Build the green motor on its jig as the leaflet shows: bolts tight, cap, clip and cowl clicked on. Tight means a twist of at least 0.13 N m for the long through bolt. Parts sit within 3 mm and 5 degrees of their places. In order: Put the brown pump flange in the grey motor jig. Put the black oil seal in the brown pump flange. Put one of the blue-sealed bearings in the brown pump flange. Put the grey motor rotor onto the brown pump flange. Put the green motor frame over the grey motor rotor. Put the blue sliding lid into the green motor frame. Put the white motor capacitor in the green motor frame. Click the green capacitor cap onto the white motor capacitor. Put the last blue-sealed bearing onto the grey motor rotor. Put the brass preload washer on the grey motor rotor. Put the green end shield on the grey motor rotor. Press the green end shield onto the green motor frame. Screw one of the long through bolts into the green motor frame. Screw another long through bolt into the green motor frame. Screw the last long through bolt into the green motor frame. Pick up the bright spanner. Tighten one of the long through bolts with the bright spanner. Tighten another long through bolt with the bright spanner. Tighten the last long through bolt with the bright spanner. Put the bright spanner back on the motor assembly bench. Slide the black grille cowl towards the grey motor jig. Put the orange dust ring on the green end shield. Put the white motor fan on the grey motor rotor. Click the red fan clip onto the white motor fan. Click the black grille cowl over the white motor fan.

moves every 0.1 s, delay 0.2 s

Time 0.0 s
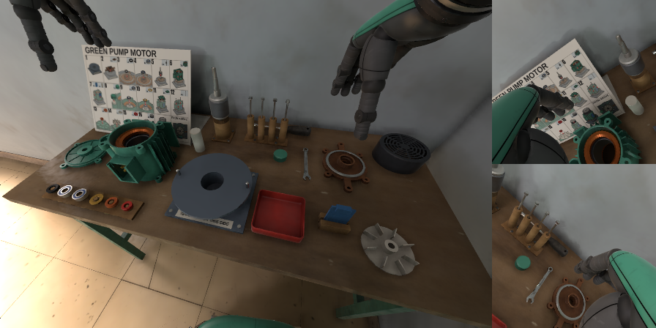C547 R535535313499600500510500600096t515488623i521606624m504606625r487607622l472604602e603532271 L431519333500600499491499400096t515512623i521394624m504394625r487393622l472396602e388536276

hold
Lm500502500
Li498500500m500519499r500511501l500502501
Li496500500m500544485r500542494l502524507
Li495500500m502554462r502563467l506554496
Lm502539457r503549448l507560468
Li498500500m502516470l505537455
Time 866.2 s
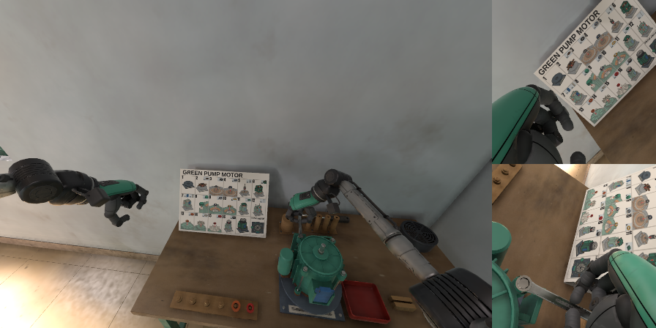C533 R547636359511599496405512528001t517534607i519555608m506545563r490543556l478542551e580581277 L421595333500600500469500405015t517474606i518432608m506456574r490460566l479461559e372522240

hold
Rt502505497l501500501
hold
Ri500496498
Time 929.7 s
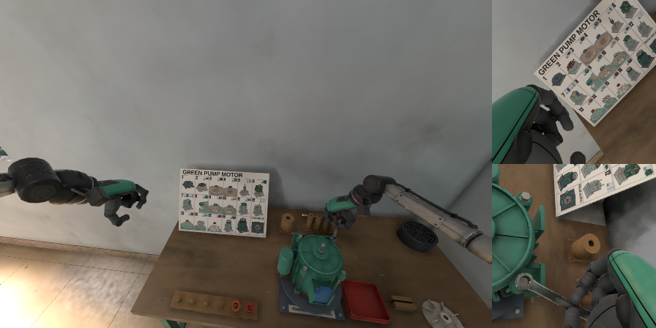C533 R579635354522596484426527561000t518535606i519554607m507545562r489535594l478542551e604566269 L421594333500600500469500405015t517474606i518432608m506456574r490460566l479461559e372522240

hold
hold
hold
R499497499503499494500
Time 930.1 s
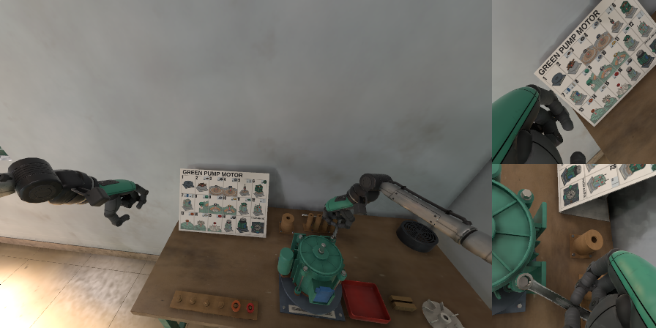C533 R579635354524596483426529561000t518535606i519554607m507545562r489535594l478542551e604566270 L421594333500600500469500405015t517474606i518432608m506456574r490460566l479461559e372522240

R498494498507498489500
R497492498509498486500
R498493498509498487500
R498496499506499491500
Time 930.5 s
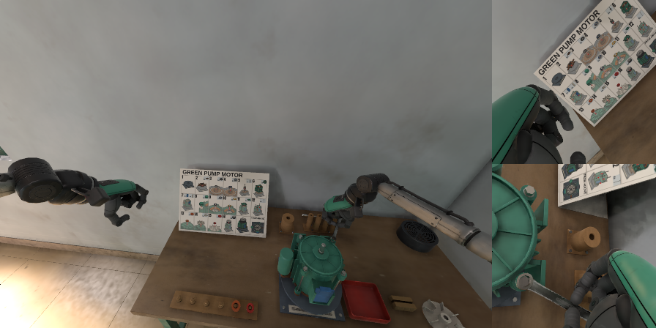C533 R579633354535593490429534561000t518535606i519554607m507545562r489535594l478542551e606565268 L421594333500600500469500405015t517474606i518432608m506456574r490460566l479461559e372522240

R500500499
R500502500
R501502501
hold
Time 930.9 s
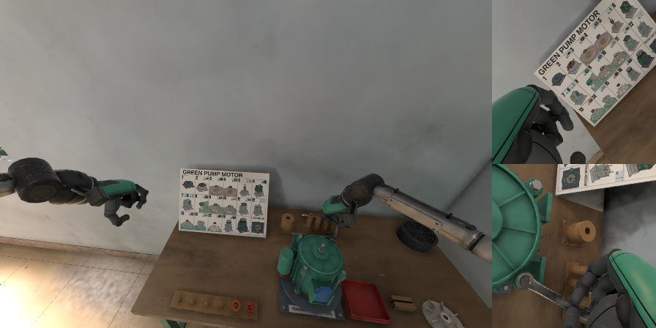C533 R579632354543590496431536563000t518535606i519554607m507545562r489535594l478542551e607564267 L421594333500600500469500405015t517474606i518432608m506456574r490460566l479461559e372522240

hold
R500499500
R500499501
R501501501498500501500
R500502501497500502500
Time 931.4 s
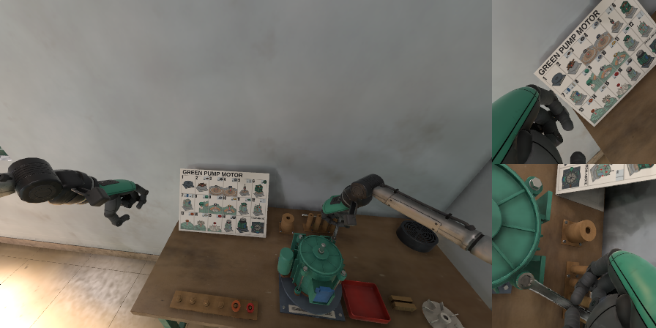C533 R579632354543590496431536563000t518535606i519554607m507545562r489535594l478542551e607564267 L421594333500600500469500405015t517474606i518432608m506456574r490460566l479461559e372522240

R500501501
hold
hold
hold
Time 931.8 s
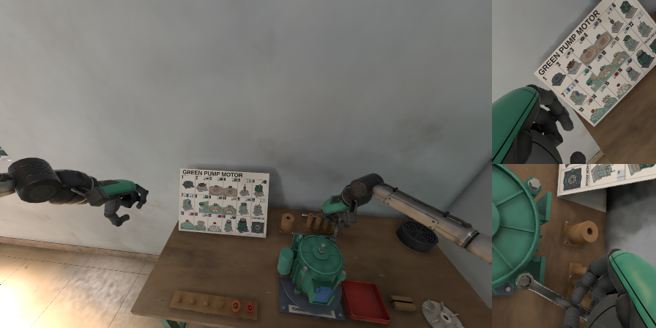C533 R579633354541591493430536562000t518535606i519554607m507545562r489535594l478542551e606565268 L421594333500600500469500405015t517474606i518432608m506456574r490460566l479461559e372522240

hold
R501500500
hold
R501499501
R501499501
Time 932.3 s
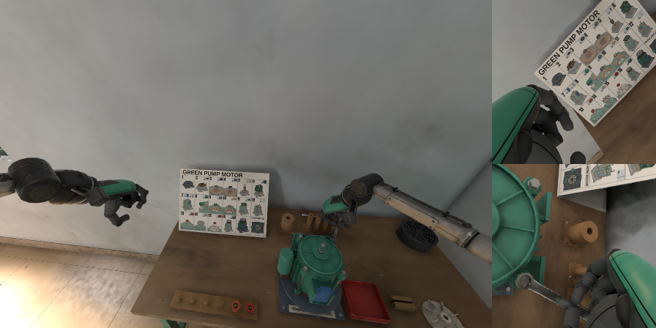C533 R579633354541591493430536562000t518535606i519554607m507545562r489535594l478542551e606565268 L421594333500600500469500405015t517474606i518432608m506456574r490460566l479461559e372522240

hold
hold
R501501501498500502500
R501503501495500503500
R501504501494500504500
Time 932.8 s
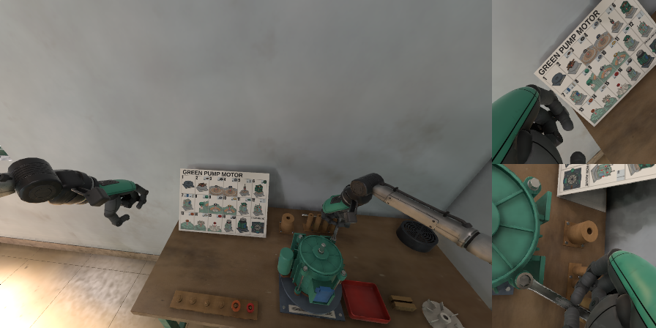C533 R579633354541591493430536562000t518535606i519554607m507545562r489535594l478542551e606565268 L421594333500600500469500405015t517474606i518432608m506456574r490460566l479461559e372522240

R500504501494500504500
R500503501494500504500
R500503501495500503500
R500502500496500503500
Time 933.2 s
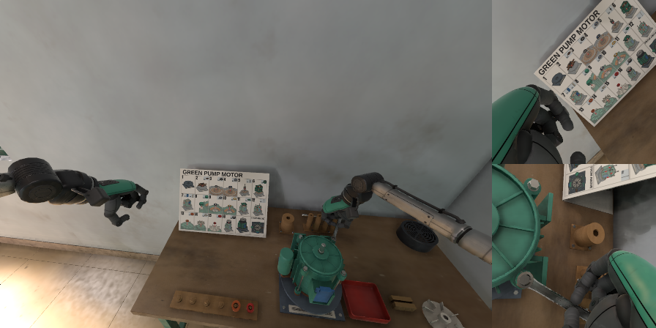C533 R579635354536592485428538558000t518535606i519554607m507545562r489535594l478542551e603565271 L421594333500600500469500405015t517474606i518432608m506456574r490460566l479461559e372522240

R500502500497500502500
hold
hold
hold
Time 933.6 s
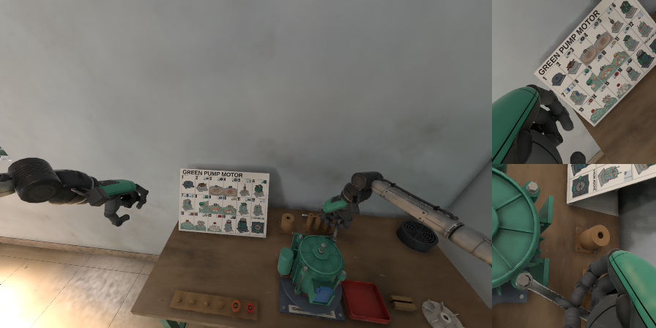C533 R579636354533592481427538557000t518535606i519554607m507545562r489535594l478542551e601566273 L421594333500600500469500405015t517474606i518432608m506456574r490460566l479461559e372522240

R503500498501506500500
R506500496501512499500
R507500495500515499500
R507500495500516500500e508496494
